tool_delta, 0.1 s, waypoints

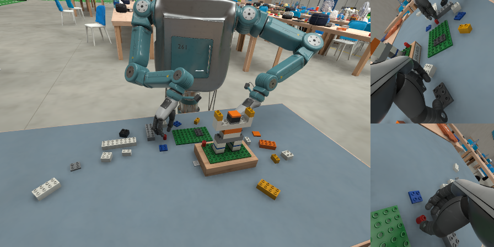R -56 481 626, 0 100 0, -69 0 -72, 25, tips 15 27 124, 24 66 126, 6 67 125. L 268 496 705, 0 100 0, 77 0 63, 27, tips 16 -18 106, 16 -76 108, 7 -43 74. Base. Camera 524, 3 57 82, 100 -6 0

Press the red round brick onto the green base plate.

R500500506500500512501t500500500i500500501m501500500 L499501500500500498499t499499500i500500500m500500500 B500500500
